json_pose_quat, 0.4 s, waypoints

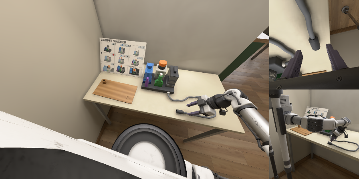R 583 -253 832, -2 50 -87, -100 -5 0, 53. Base. Camera 241 21 1380, 58 17 -80, 28 -96 0
{"arm": {"position": [0.583, -0.253, 0.832], "rotation": [0.178, -0.699, 0.667, 0.187], "gripper": 0.053}, "base": [0.000, 0.000, 0.000]}

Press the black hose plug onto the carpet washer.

{"arm": {"position": [0.580, -0.216, 0.782], "rotation": [0.180, -0.703, 0.663, 0.185]}}
